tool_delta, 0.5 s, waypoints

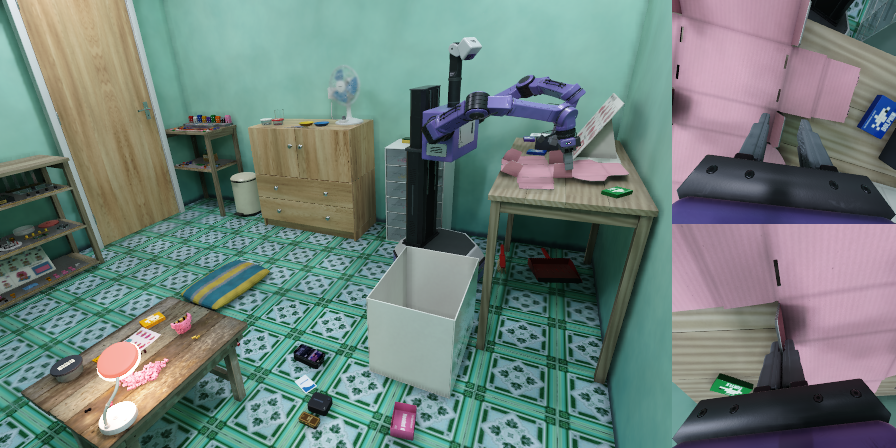R 923 472 1500, 21 97 -9, 35 1 94, 6. L 967 418 1725, -22 97 8, 34 0 94, 40. Base. Camera 950, -3 40 91, 100 7 0

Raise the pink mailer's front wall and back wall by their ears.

R525502485499451500498 L478488536500495500492 B500500500
